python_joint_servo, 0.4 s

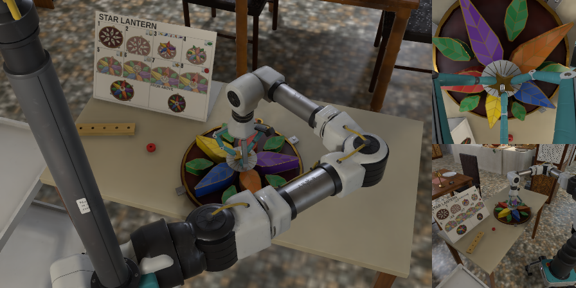R joints 84 85 -84 105 -91 85 94, 434 -420 51, 0 3 -100, -29 96 3, 31, tips 0 -23 167, 19 11 167, -19 11 167. Torso joints 293. Base. Camera -441 -74 1304, 60 -19 -78, -34 -94 -4
arm.servo_j([1.466, 1.477, -1.468, 1.841, -1.585, 1.480, 1.636])
arm.gripper.move(0.031)
arm.move_thumb(0.000, -0.023, 0.167)
arm.move_index(0.019, 0.011, 0.167)
arm.move_middle(-0.019, 0.011, 0.167)
torso.move(0.293)
base.move(0.000, 0.000, 0.000)

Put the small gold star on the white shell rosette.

arm.gripper.move(0.035)
arm.move_thumb(0.000, -0.025, 0.167)
arm.move_index(0.021, 0.012, 0.167)
arm.move_middle(-0.021, 0.012, 0.167)
